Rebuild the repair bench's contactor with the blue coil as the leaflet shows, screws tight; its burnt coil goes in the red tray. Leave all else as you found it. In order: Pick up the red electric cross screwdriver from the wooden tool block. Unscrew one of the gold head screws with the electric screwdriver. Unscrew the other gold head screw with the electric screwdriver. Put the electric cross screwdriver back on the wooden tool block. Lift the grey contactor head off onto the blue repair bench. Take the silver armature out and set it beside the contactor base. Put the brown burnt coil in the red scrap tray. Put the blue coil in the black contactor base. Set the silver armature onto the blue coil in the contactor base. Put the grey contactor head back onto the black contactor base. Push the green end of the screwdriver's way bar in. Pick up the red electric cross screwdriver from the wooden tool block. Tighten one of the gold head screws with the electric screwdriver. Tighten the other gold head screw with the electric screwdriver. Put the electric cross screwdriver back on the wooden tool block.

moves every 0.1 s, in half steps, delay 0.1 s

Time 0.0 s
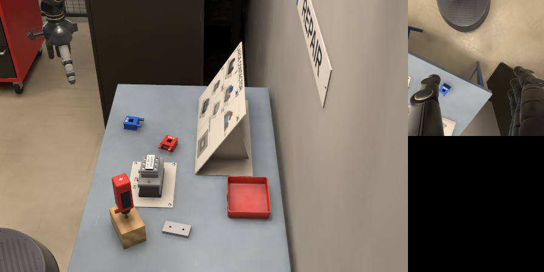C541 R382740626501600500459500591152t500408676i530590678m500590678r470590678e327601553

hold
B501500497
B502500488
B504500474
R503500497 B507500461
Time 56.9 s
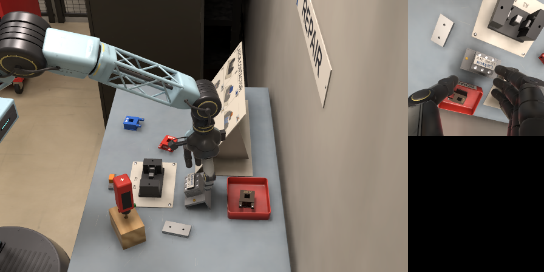C541 R500763517501600502471498596077t500449676i530548678m500549678r470549678e400643497

R395478527498464501500
R397484538498464501500
R401488553500464503500
R412494567500464503500
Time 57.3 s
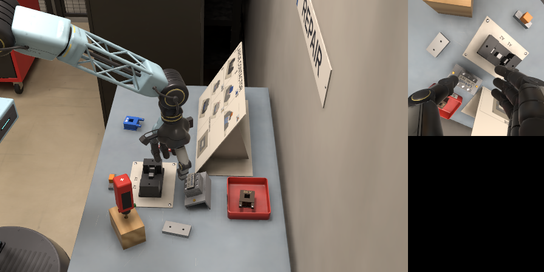C541 R478759523501600501447500585077t500449676i530548678m500549678r470549678e386629496

R423500579500466503500
R436506589500468503500
R447512596501470502500
R457514602501472502500
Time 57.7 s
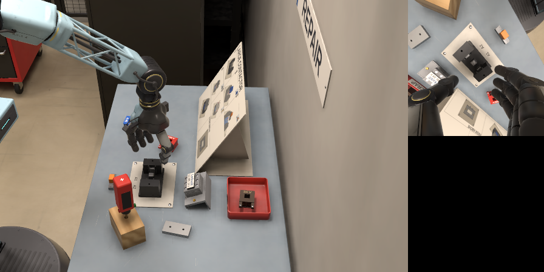C541 R462760542500600500427500568077t500449676i530548678m500549678r470549678e379621503

R459516604503472503500
R460516605503472503500
R461518604501474502500
R461516604501474502500
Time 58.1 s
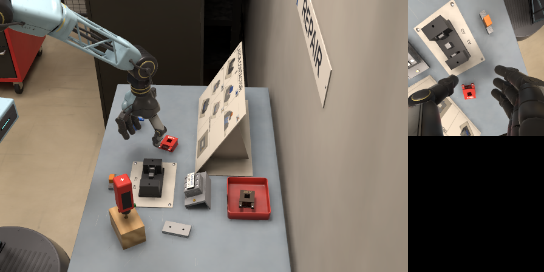C541 R453764563499600501415499553077t500449676i530548678m500549678r470549678e382622510

R461516604501474502500
R463518603501474502500
R463518603501474502500
R461518604501472502500
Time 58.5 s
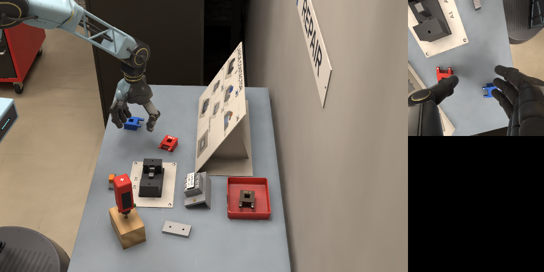C541 R446767582498600500408498538077t500449676i530548678m500549678r470549678e386623517

R462516601501474502500
R466522588501478502500
R475530570503482500500
R485534541503488500500
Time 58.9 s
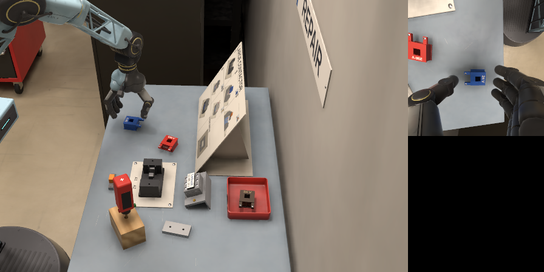C541 R439771601497600500402497522077t500449676i530548678m500549678r470549678e392627527

R493534516
R498522501
hold
hold
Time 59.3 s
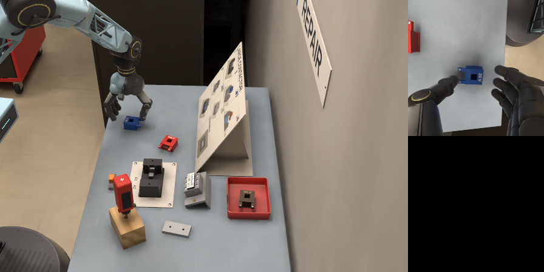C541 R437777605496600501402496518077t500449676i530548678m500549678r470549678e396631531

R500500500
hold
R504510502
R507522505500502500500
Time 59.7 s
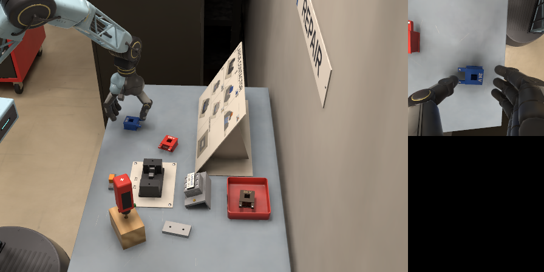C541 R437777605496600501402496518077t500449676i530548678m500549678r470549678e396631530

R507532505
R504532502
R500530500
R500526500
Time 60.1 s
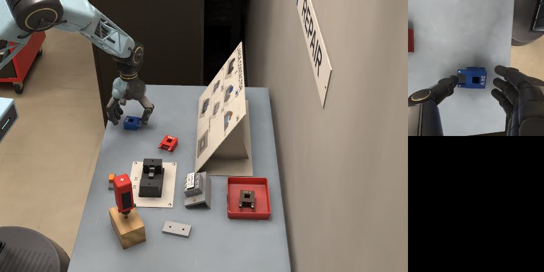C541 R438784606496600501402496519077t500449676i530548678m500549678r470549678e400635533

R500518500
R500508500
hold
hold
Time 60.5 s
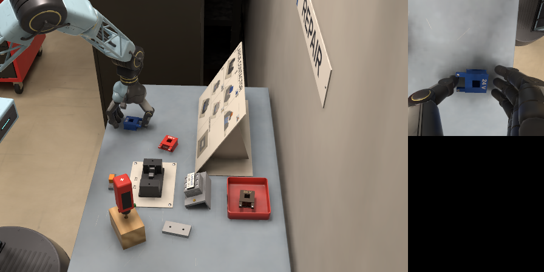C541 R438786606496600501402496519077t500449676i530548678m500549678r470549678e401636533

Rt500504500m500495500
Rt500518500m500491501
Rm500491501
Rm500491501
Rm500491501
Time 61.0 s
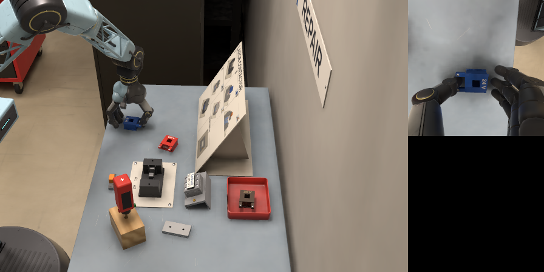C541 R438786606496600501402496519054t500463676i530548678m500541679r470549678e401636533

Rt500504500m500490500
Rt500504499m500490499
Rt500505499m500489499
Rt500506498m500489498
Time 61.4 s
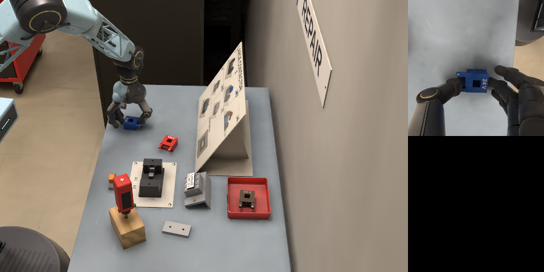C541 R438786606496600501402496519043t500466676i530548678m500533680r470549678e401636533

Rt500507498
Rt500508498
Rt500509497
R500496500
R500482500499502498500
R499462498499504498500
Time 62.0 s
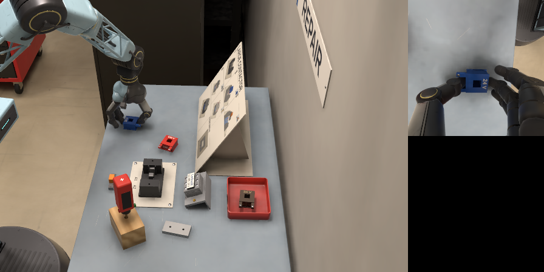C541 R438786606496600501402496519043t500468675i530548678m500534680r470549678e401636533

R499438498500510497500
R502420496499518496500
R503420487497530497500
R505430475499542498500
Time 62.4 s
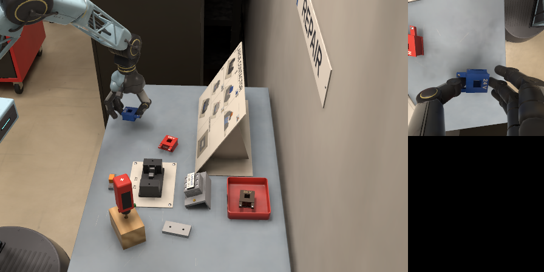C541 R439773605499600501404499528043t500468675i530548678m500534680r470549678e394629532

R512452461499550498500
R513470456499552498500
R513484456498552501500
R513490453498552501500
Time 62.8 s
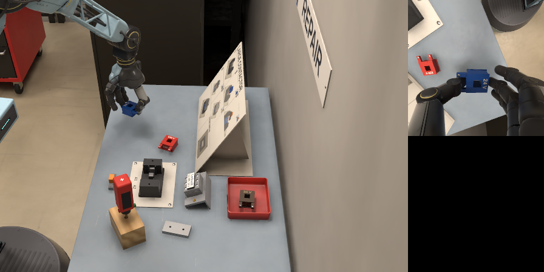C541 R441764597500600500423500563043t500468675i530548678m500534680r470549678e383620531

R515492452498552501500
R515492452500552500500
R515494452500552500500
R515496452500552500500
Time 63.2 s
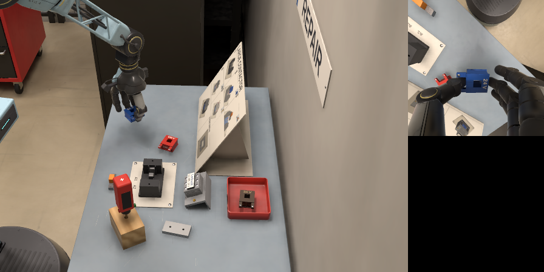C541 R444763588500600500447500585043t500468675i530548678m500534680r470549678e380618530

R513496453498552501500
R513494453498552501500
R515496452499552498500
R515496452499552498500
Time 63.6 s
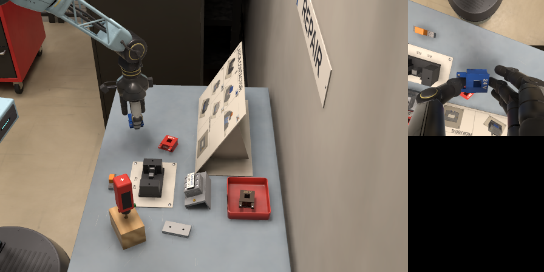C541 R447762578500600500482500598043t500468675i530548678m500534680r470549678e377616529

R515496452500552500500
R515496452500552500500
R513498450500552500500
R513498453500552500500
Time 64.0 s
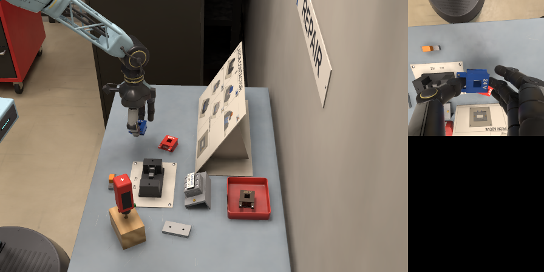C541 R450761567500600501524499597043t500468675i530548678m500534680r470549678e375614529

R515498452499552498500
R515498452499552498500
R513498453499552498500
R515500452500552500500
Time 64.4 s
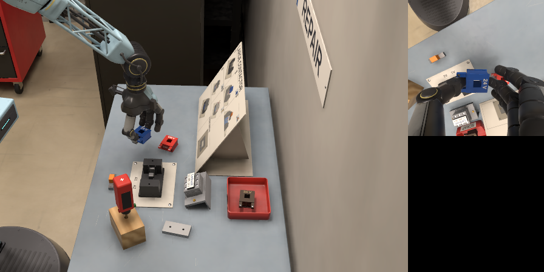C541 R453761559501600500554499584043t500468675i530548678m500534680r470549678e374614529

R513500450502552499500
R513500450502552499500
R513500450499552498500
R515502452499552498500
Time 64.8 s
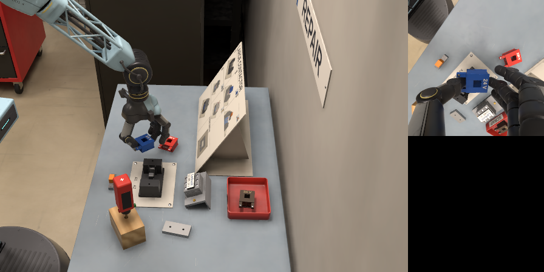C541 R456761549502600501581498558043t500468675i530548678m500534680r470549678e373613528

R515502452499552498500
R515500452502552499500
R515502452502552499500
R514508455500550497500
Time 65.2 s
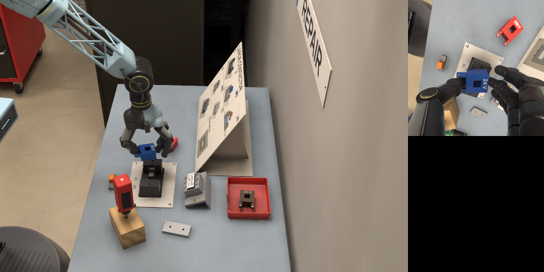C541 R460762538503600501598497520043t500468675i530548678m500534680r470549678e374614528

R511520463499540498500e515512493
R506532472500530500500e522516492
R503538485500516500500
R502532496
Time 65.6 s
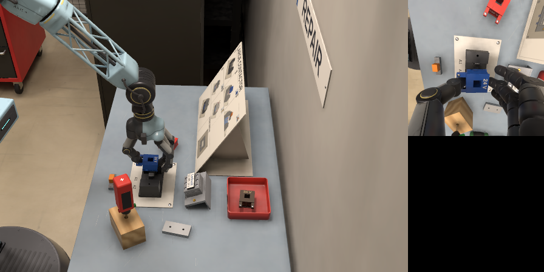C541 R462767532503600500600497498043t500468675i530548678m500534680r470549678e377616527

R498518501
R499506498
hold
R500498500
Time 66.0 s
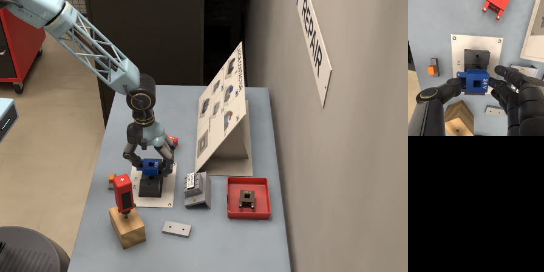C541 R462770532504600500600496497043t500468675i530548678m500534680r470549678e380618527

R500500500
R497508500501502494500
R494516502500502490500
R494520502498502491500
R497518503499500496500
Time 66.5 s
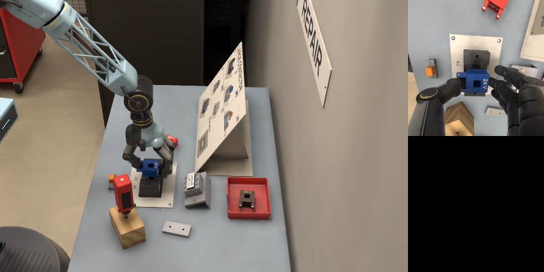C541 R461772532507600500600493496043t500468675i530548678m500534680r470549678e379617528

R500516500
R499516498
R499518498
R500520500
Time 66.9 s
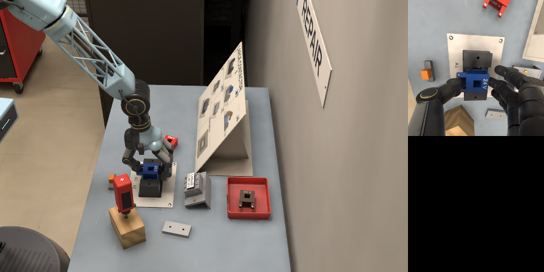C541 R461776532509600499600491496043t500468675i530548678m500534680r470549678e382619528

R500520500
R500520500
R500520500
R499518498
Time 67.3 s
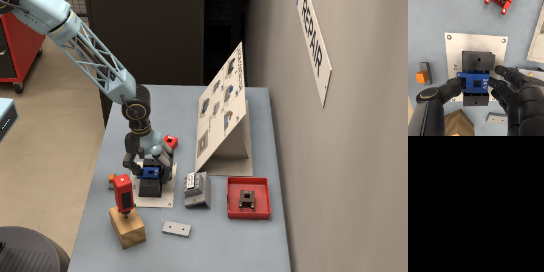C541 R461780532509600499600491496043t500468675i530548678m500534680r470549678e384621528

R499510498
hold
hold
hold
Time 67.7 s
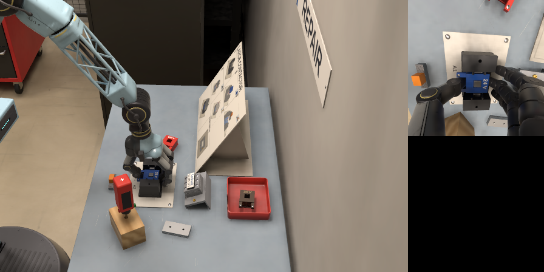C541 R461782532509600499600491497043t500468675i530548678m500534680r470549678e385622528

hold
Rt500484500m500512501
Rt500483500m500513501
Rt500483500m500514501
Rt500492500m500508499
Rt500500501m500504498
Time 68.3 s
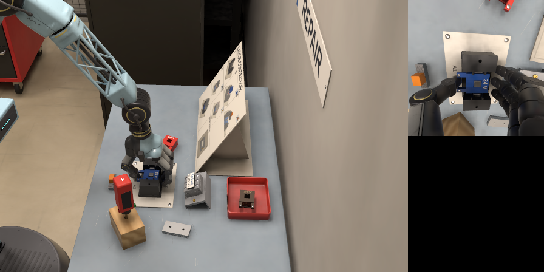C541 R461783532509600499600491497071t500453675i530548678m500547681r470549678e385622528

Rt500503501
Rm500500498
Rt500502500
hold
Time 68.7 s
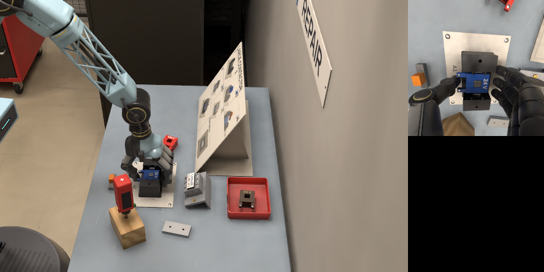C541 R461782532509600499600491497070t500455676i530548678m500549678r470549678e385622528

Rt500501500
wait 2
R500480500t500503500i500496500m500497500r500497500
R498456501t500507500i500493500m500493500r500493500
R494436499t500510500i500490500m500490500r500490500
R483436501t500511500i500489500m500489500r500489500
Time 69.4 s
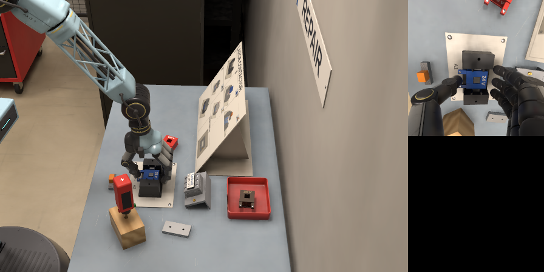C541 R460775532509600499600491497059t500460676i530542678m500543678r470543678e380618528

R456454503t500510500i500489500m500489500r500489500
R424478503500500500500t500506500i500488500m500488500r500488500
R406492502t500504500i500494500m500494500r500494500
R403498502i500495500m500495500r500494500
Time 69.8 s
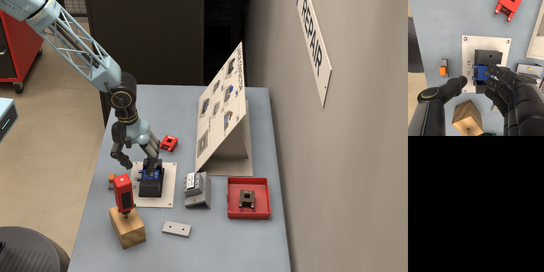C541 R450769532510600499599490497038t500469676i530530678m500531678r470531679e371612528

R409502502500500500500t500504499i500498499m500499499r500498499
R419508502t500501500i500498500m500498500r500498500
R444522502r500499500
R467534501
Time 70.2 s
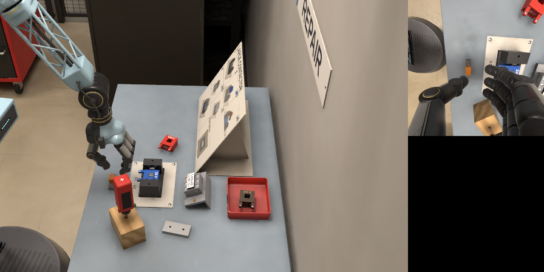C541 R432770532510599499599490497033t500471676i530527678m500528678r470528678e360607529

R487538500
R497530500
R499518498
hold
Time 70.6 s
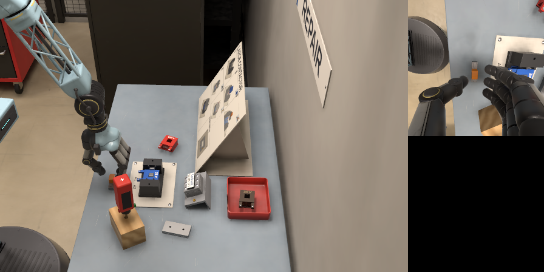C541 R430777532510600499599490497033t500471676i530527678m500528678r470527678e364608529

R500500500
hold
R500502500
R500512500
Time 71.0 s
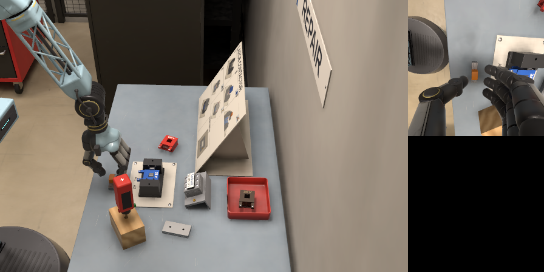C541 R430777532510600499599490497033t500471676i530527678m500528678r470527678e365609529

R499524498500498500500
R500530500
R500528500
R500524500
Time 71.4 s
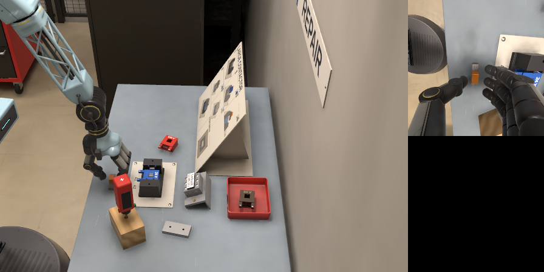C541 R430782532510600500599490497033t500471676i530527678m500528678r470527678e370611530

R499522498
hold
R500504500
hold
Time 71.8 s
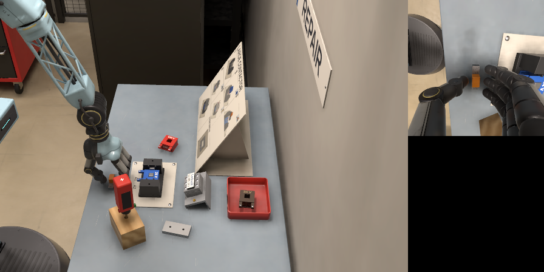C541 R430785532510600500599490498033t500471676i530527678m500528678r470527678e372613530

hold
Rt500510501m500494501
Rm500489497
Rt500511500m500489497
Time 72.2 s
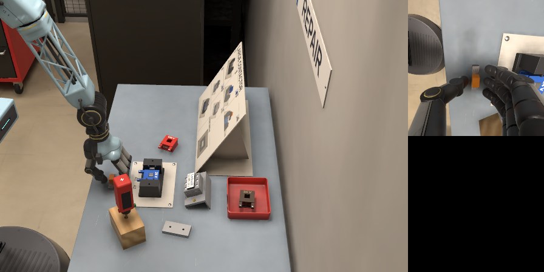C541 R430785532510600500599490497022t500477677i530527678m500522678r470527678e373613530

Rm500489496
Rt500505499m500490497
Rt500506498m500489496
Rt500508497
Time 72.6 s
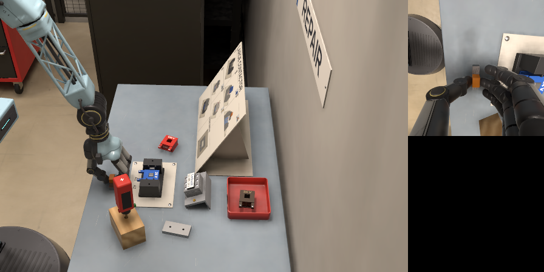C541 R430785532510600500599490497012t500481677i530527678m500516676r470527678e373613530

Rt500510496
Rt500512495
Rt500513494
Rt500514494
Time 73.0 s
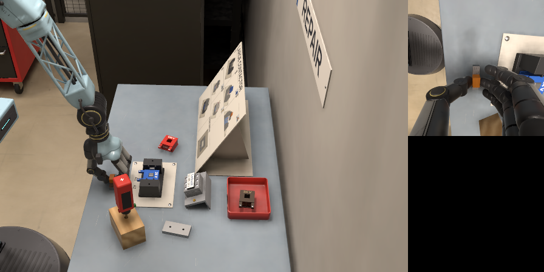C541 R430786532510600500599490497011t500482676i530527678m500516676r470527678e373613530

hold
R500496500
R500484500
R500468500
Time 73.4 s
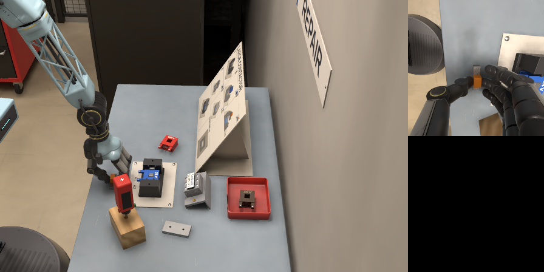C541 R430785532510600499599490497011t500484675i530527678m500518676r470527678e372613530

R497448500
R500434500
R504426499
R516428500
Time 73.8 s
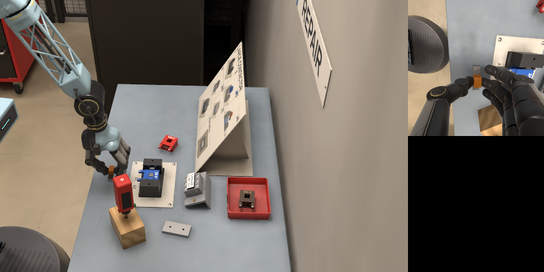C541 R430774532510599499599490497011t500484675i530527678m500518676r470527678e364608529

R541446500
R568466498
R588486497
R594494498
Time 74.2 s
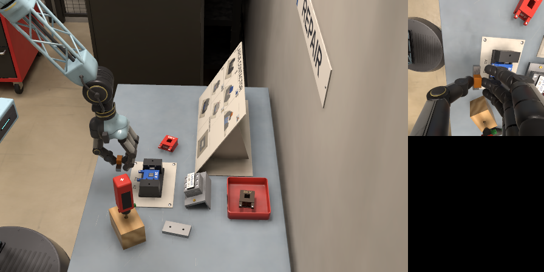C541 R439764532510600499599490497011t500484675i530527678m500518676r470527678e358606529

R591498498502500499500
R586500497
R567508497
R547518498
